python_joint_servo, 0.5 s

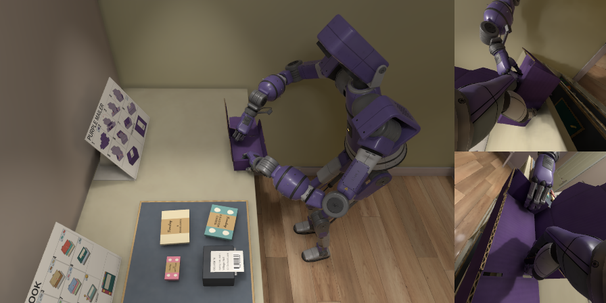R joints 50 53 -46 109 53 -49 -25, 487 -188 856, 28 -16 -95, 48 88 -1, 3, tips 13 35 123, 20 49 122, 4 56 125, -13 53 122. L joints 55 32 -50 98 70 -51 -65, 484 11 860, 40 -18 -90, 12 98 -14, 9, tips 18 -44 123, 21 -68 125, 4 -69 124, -13 -67 122. Torso joints 466. Base. Camera 717 965 2048, -10 -67 -74, -99 13 1
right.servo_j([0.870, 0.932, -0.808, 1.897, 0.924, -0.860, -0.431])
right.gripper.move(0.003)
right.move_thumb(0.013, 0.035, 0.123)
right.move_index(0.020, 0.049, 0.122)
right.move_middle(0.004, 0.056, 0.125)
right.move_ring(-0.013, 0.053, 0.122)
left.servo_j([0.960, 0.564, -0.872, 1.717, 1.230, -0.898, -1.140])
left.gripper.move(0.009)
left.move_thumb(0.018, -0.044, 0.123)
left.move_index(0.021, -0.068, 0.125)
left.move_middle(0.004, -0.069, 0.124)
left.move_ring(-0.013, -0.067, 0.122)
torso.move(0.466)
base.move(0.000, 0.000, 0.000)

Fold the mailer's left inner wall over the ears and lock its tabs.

right.servo_j([0.859, 0.922, -0.821, 1.850, 0.928, -0.834, -0.463])
right.gripper.move(0.010)
right.move_thumb(0.015, 0.033, 0.124)
right.move_index(0.021, 0.058, 0.126)
left.servo_j([0.853, 0.596, -0.870, 1.827, 0.990, -0.684, -1.190])
left.gripper.move(0.000)
left.move_thumb(0.015, -0.048, 0.121)
left.move_index(0.021, -0.067, 0.125)
left.move_middle(0.004, -0.069, 0.125)
left.move_ring(-0.013, -0.065, 0.121)
torso.move(0.465)
